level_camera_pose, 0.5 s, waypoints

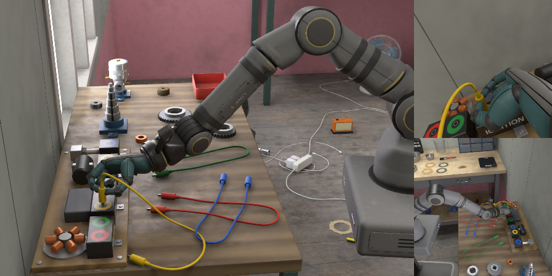R -200 574 968, -37 41 -83, -91 0 40, 4, tips 14 27 90, 16 49 91, 5 38 53. Camera 645, 0 43 90, 100 0 0
R450643492463541417409500540004t500500500i500500500m500500500

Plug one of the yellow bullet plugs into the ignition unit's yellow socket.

R450645492463543418409500540000t501510495i502490495
